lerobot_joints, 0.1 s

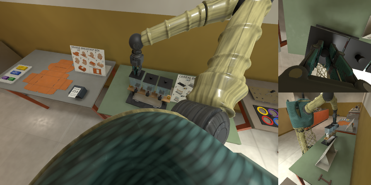R joints 139 62 32 130 -82 -67 -69, 550 -323 1127, 1 0 -100, -82 -58 -1, 19. Torso joints 810. Base. Head -34 57. Camera 108 -40 1644, 45 -30 -84, -56 -83 0
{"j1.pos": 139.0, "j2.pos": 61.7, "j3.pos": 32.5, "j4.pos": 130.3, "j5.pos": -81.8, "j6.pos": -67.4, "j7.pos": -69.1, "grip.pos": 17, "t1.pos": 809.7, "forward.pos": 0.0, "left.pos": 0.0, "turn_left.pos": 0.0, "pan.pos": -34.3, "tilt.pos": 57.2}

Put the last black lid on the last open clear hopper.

{"j1.pos": 138.6, "j2.pos": 61.6, "j3.pos": 32.3, "j4.pos": 130.3, "j5.pos": -82.2, "j6.pos": -66.9, "j7.pos": -68.9, "grip.pos": 8, "t1.pos": 809.7, "forward.pos": 0.0, "left.pos": 0.0, "turn_left.pos": 0.0, "pan.pos": -34.2, "tilt.pos": 57.2}
